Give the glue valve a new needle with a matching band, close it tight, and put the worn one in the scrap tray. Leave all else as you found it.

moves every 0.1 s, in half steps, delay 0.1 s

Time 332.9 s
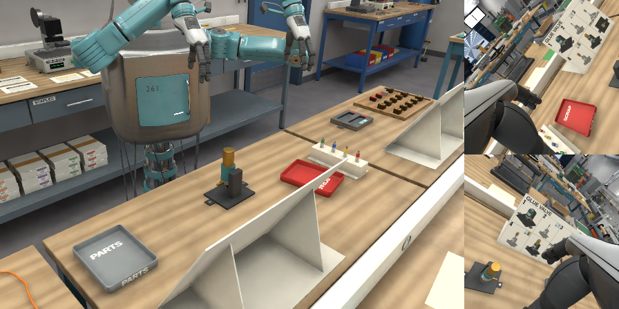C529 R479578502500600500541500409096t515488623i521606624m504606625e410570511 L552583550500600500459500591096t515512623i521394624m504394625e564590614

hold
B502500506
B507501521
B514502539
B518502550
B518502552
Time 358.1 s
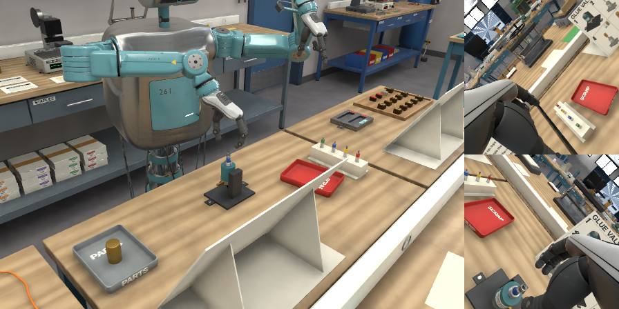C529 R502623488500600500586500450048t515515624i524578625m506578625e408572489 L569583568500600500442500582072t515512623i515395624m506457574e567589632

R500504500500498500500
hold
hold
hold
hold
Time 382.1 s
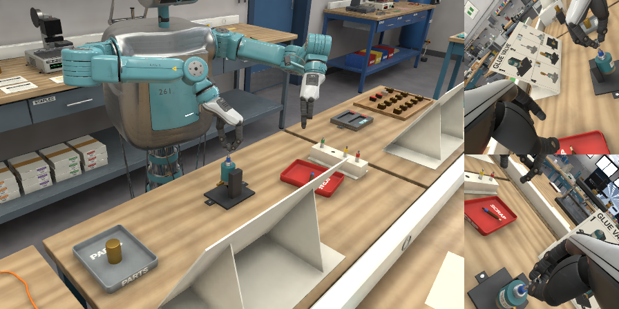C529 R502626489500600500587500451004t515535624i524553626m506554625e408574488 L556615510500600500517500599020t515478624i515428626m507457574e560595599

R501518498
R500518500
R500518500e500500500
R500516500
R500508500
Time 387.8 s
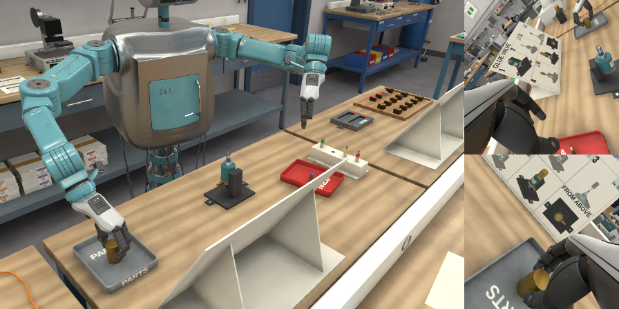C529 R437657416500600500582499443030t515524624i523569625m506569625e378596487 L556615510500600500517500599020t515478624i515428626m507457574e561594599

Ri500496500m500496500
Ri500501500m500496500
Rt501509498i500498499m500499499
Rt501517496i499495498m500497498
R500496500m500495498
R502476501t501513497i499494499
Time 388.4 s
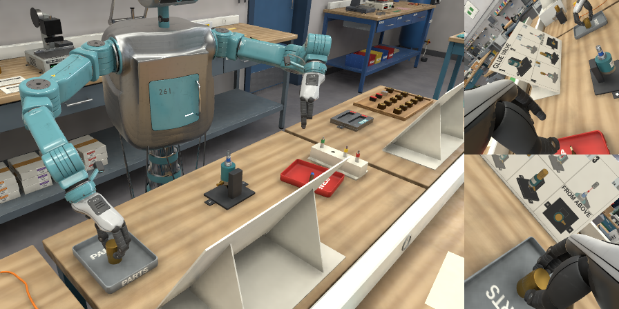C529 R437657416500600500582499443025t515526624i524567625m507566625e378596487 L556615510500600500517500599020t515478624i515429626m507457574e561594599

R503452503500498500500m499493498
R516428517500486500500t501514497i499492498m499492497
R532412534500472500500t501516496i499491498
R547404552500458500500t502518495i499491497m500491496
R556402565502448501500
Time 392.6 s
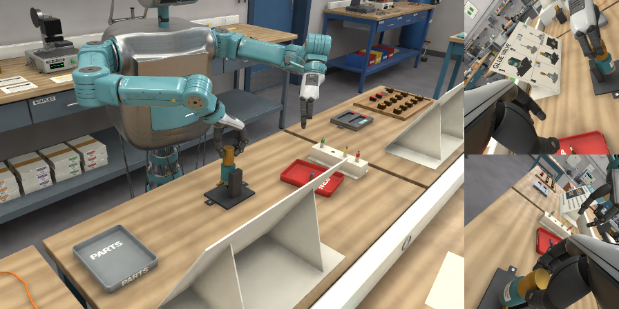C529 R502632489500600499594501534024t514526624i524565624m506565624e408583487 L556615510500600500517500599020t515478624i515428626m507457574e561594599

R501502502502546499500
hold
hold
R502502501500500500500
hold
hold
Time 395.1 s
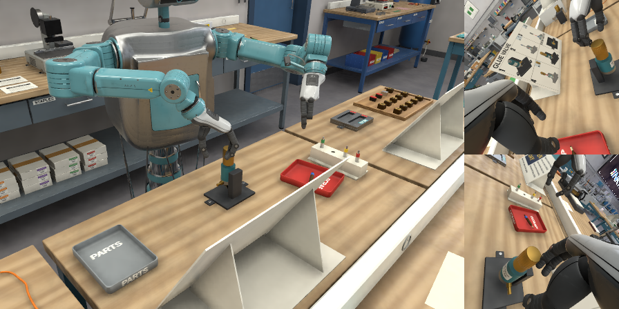C529 R492629481500600500600500506042t515519624i522577625m506575626e397580486 L556615510500600500517500599020t515478624i515428626m507457574e561594599

R488502549
R502504551i502502501
R511506553i501503501
R524508547i501503500m503507502
R531510528i500503500m502511503
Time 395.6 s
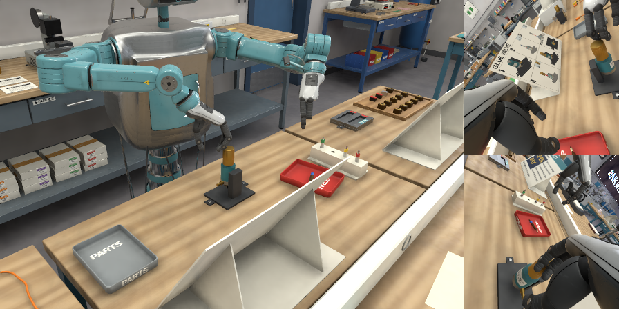C529 R490628491501600500600499505034t515519624i523571625m505566622e394578486 L556615510500600500517500599020t515478624i515428626m507457574e561594599

R533512501m502513504
R530508482i500501500m501513504
R525504466
R519502451
R505502447
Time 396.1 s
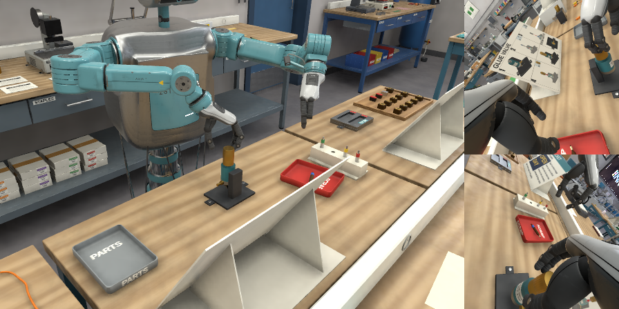C529 R497629493500600500600500507043t515519624i524574625m509581627e402579486 L556615510500600500517500599020t515478624i515428626m507457574e561594599

R494502450m498497499e498500499
R480502454m499495499
R470502466i498492499m499494498
R465502485i499489499
R465500506i499489499
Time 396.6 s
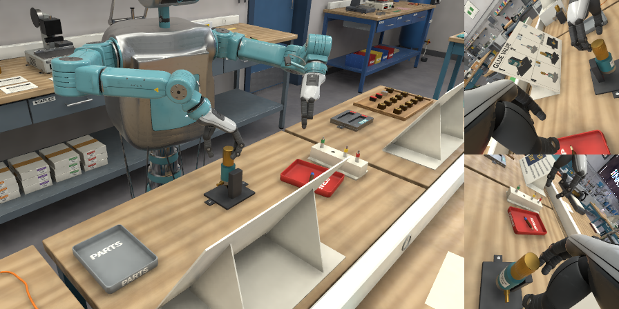C529 R496630481500600500600500506045t515519624i524581626m507577626e401580486 L557616510500600500517500599020t515478624i515428626m507457574e561594599

R471500527i500491499m500499500
R478502539
R490502549i501500500
R500504550i501503501
R513504554i501505501
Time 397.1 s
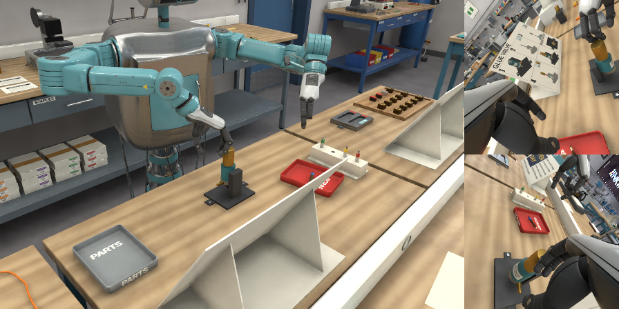C529 R489629486500600499600500505036t515519624i523568624m505572624e393579486 L556615510500600500517500599020t515478624i515429626m507457574e561594599

R525506549i501505501m502509503
R534510527m502513503
R535510502i500502500m502514503
R532508478m501514503e530498503
R525504464
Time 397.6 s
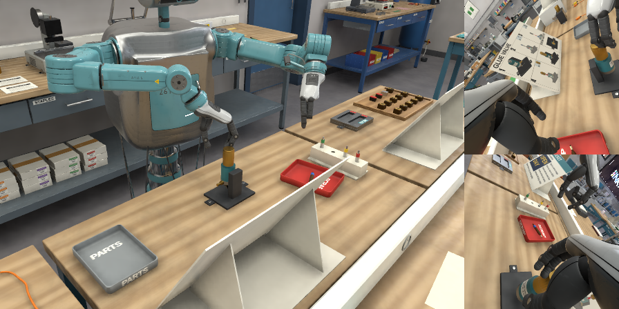C529 R495629495500600500600500507038t515519624i524574625m507572624e399578486 L556615510500600500517500599020t515478624i515429626m507457574e561594599

R516502453
R505502449m498499500
R491502452m499497500
R482502455i498495500m499494499
R472502469i498491500m500494499
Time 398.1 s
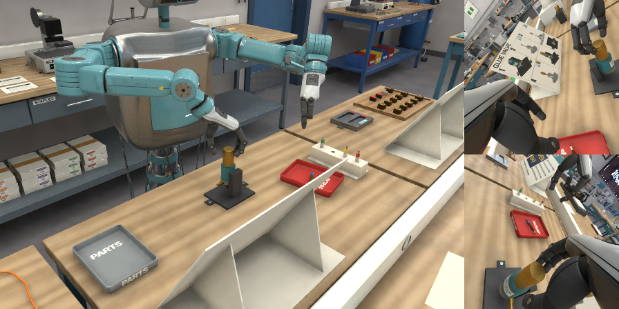C529 R498630485500600500600500507047t515519624i525582626m507581627e403580486 L557615510500600500517500599020t515478624i515428626m507457574e561594599

R464500487i499489499m500495499
R466500511i499489499
R471500527
R479502542i501496499
R490502549i502500500e483488501
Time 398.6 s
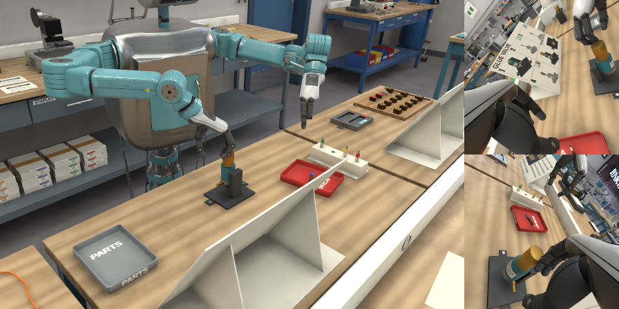C529 R491630483500600500600500506038t515519624i522569625m507575625e395580486 L556615510500600500517500599020t515478624i515428626m507457574e561594599

R502504551i502503500e499484502
R513506554i501505501m501503501
R526506547i500505501m502509502
R533510529m502514503
R522510509m502514503
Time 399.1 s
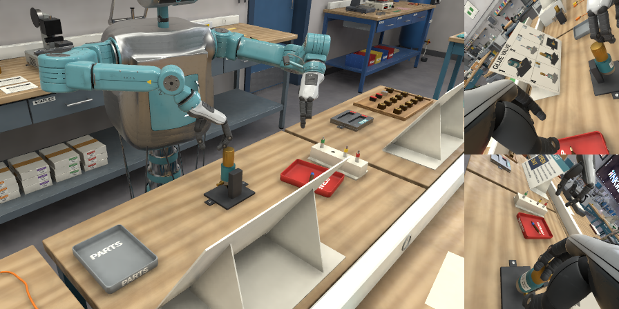C529 R491629494501600500600499505035t515519624i524573625m506566623e395578486 L556615510500600500517500599020t515478624i515429626m507457574e561594599

R509510498m501514503
Rm500507502
Rm500505501
R502500499m499502501
R510500495m499499500
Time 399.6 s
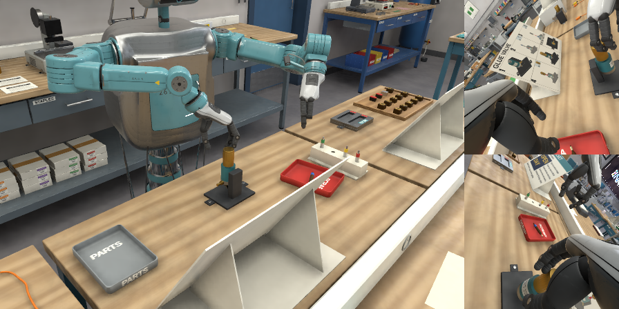C529 R494630495500600500600500507043t515519624i524574626m508580627e398578486 L556615510500600500517500599020t515478624i515429626m507457574e561594599

R518500489m499498500
R521500477m499497499
R519500464m499497499
R509502455m498495499
R502502452m498493498
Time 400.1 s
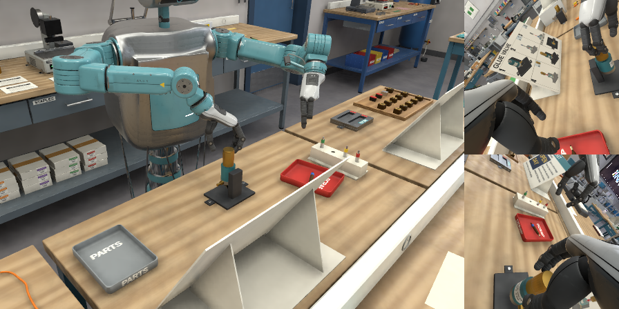C529 R498630492500600500600500507043t515519624i524574626m508581627e402579486 L557615510500600500517500599020t515478624i515429626m507457574e561594599

R490502455m499492498
R483502459
R474502469i498492499m500499500
R469502485i499490499m500501501
R468502501i499489499
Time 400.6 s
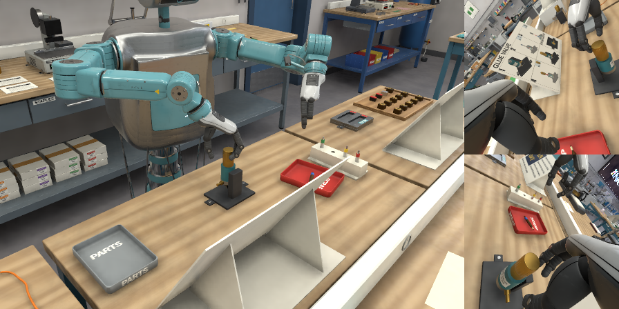C529 R496630481500600500600500506043t515519624i524581626m506573625e401581486 L557615510500600500517500599020t515478624i515429626m507457574e561594599

R471500512e469492499
R477500506i500495499e479490500
R487502494i501499499
R511500483i501501500
R535500481i501504501
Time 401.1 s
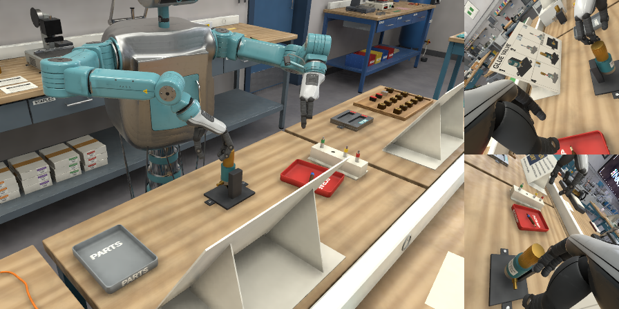C529 R490631481500600500600500506037t515519624i523569624m506574625e395580486 L556615510500600500517500599020t515478624i515428626m507457574e561594599

R546500499i500505501
R544502521
R536508542i500502500
R526516552
R514514537
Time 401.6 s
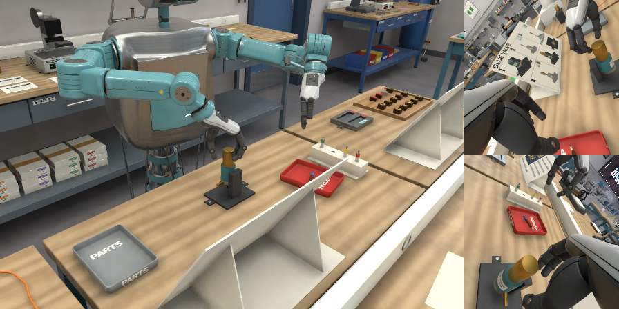C529 R500631483500600500600500506040t515519624i523574625m506574625e405581487 L556615510500600500517500599020t515478624i515429626m507457574e561594599

R506506516
hold
hold
Rt500503500i500498500m500497500
Rt500505500i500495500m500495500
Rm500495500
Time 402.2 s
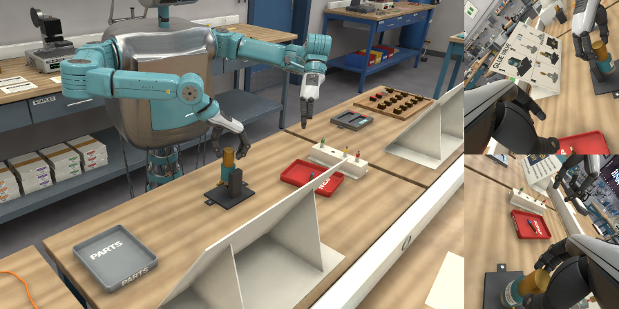C529 R502633489500600500600500506038t515520624i524573625m506573625e406581487 L556615510500600500517500599020t515478624i515428626m507457574e561594599

Rt500504500i500495500m500495500
Rt500503500i500495500m500495500
Rt500503500i500495500m500495500
Rt500498500i500495500m501495500
Rt501507499i499497499m500496498
Rt502522494i498491497m500490496
Rt504536486i498484494m499485492
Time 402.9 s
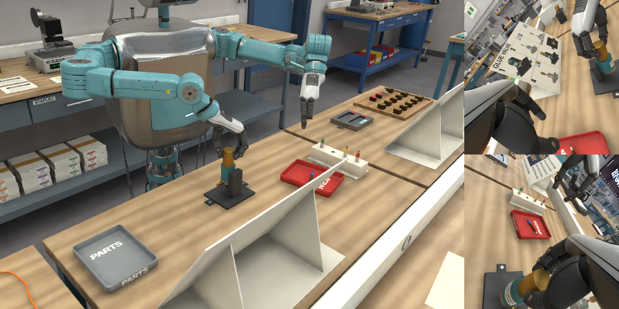C529 R502633488500600500600500506025t515525624i523566625m506565625e406581487 L556615510500600500517500599020t515478624i515429626m507457574e561594599

R498500499500504500500t504538484i498482494m499483492
R500500500500524500500t504538484i497480493m499481491e498482501
R500500500500546500500
R500500500500564500500i497481493e503480503
R500500500500578500500
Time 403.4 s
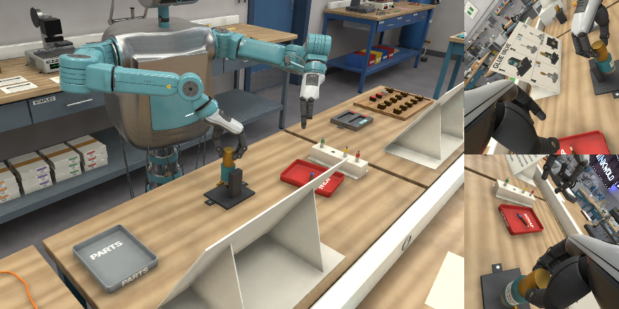C529 R502633489500600500599500484023t515527624i524565625m506564625e406578487 L556615510500600500517500599020t515478624i515429626m507457574e561594599

R500500500500588500500
R500500500500592500500
R502500499500594500500
R502500499500596500500
R501500498500598500500
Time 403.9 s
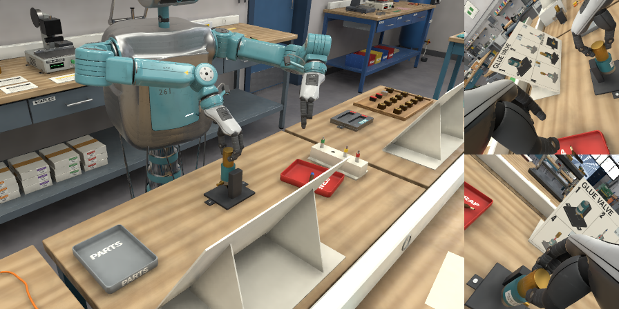C529 R502633488500600501557501418022t514527624i525564625m506564625e415574490 L556615510500600500517500599020t515478624i515428626m507457574e561594599

R501500498500598500500e579498536
R501500498500596500500t506538483e581490545
R501500498500596500500
R500500500499588502500
R500500500499576502500
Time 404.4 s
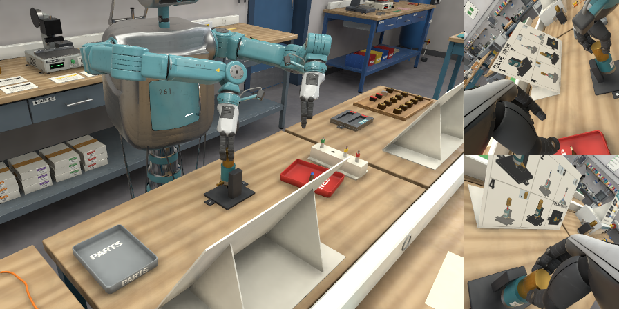C529 R502633488501600500473501404022t512527624i525564625m506565625e435574500 L556615510500600500517500599020t515478624i515429626m507457574e561594599

R500500500500556500500
R498500499500474500500t513538483i496483494m498479490
hold
Rt515538483
Ri497482493m501481491
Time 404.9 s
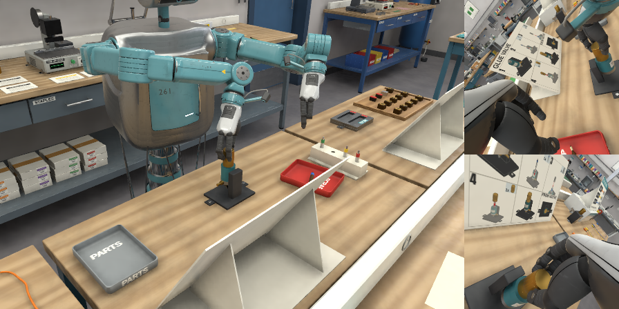C529 R502633488500600500466500406022t512527624i524564625m504564625e439576502 L556615510500600500517500599020t515478624i515429626m507457574e561594599

hold
Rt505521494i498490497m501491497
R502500499501502498500t499500500i499500500m499500500
Rt499499500i499501500m498501500
Rt500499500i500502500m499501500
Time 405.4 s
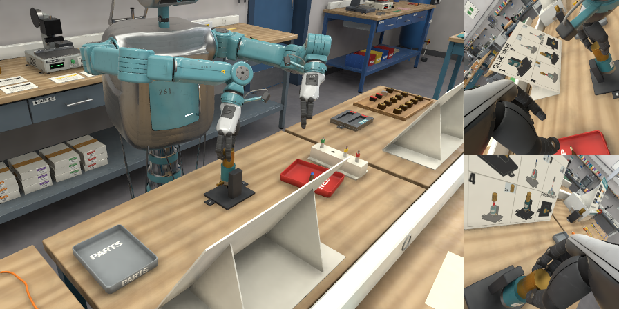C529 R502633488501600500465500406025t512525624i524565625m504565626e439576502 L556615510500600500517500599020t515478624i515429626m507457574e561594599

R500490500500498500500t500499500i500502500m499502500
R500470500t501499500i500503500m500503500
R500444500500496500500t502493500i500508500m501509500e494464505
R500426500502494501500t503487499i500513500m502514500e494456507
R500418500502494501500t502484500i500516500m502517500e494446513
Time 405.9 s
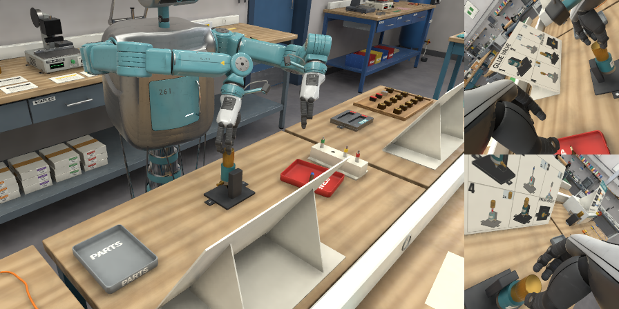C529 R502625488501600500467500406036t513520625i524572625m504571626e438572502 L556615510500600500517500599020t515478624i515429626m507457574e561594599

R500418500499494502500t501486500i500516500m502516500e490440518
R500424500500494500500i500510500e495448517
R499444502500496500500
R500464500500498500500
hold
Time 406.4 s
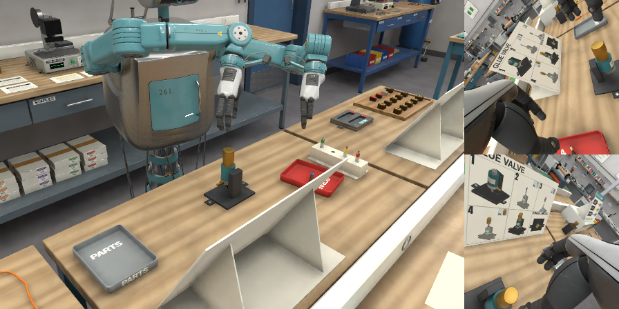C529 R502606488500600500471501404070t515504624i524589626m506589626e436560505 L556615510500600500517500599020t515478624i515428626m507457574e561594599

hold
hold
hold
hold
hold
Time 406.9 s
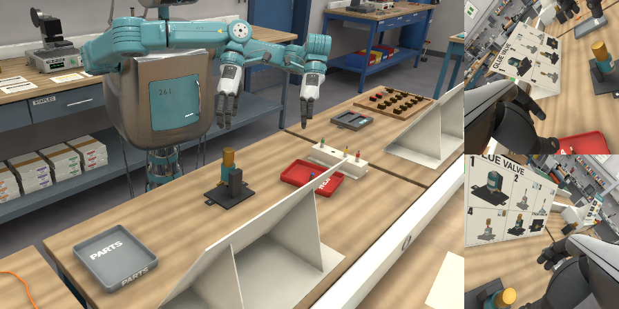C529 R502606488500600501472501404071t515504624i524589626m506590626e436559506 L556615510500600500517500599020t515478624i515428626m507457574e561594599

hold
hold
hold
hold
hold
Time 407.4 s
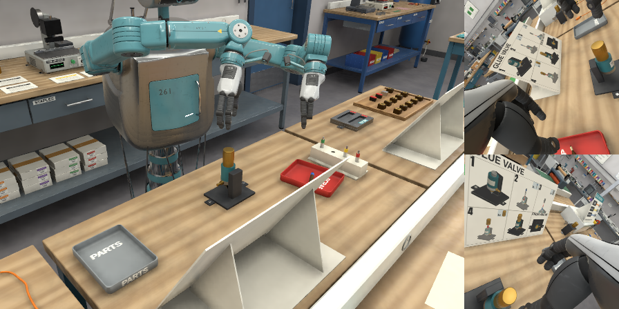C529 R502606488500600501472501404071t515504624i524589626m506590626e436559506 L556615510500600500517500599020t515478624i515429626m507457574e561594599

done
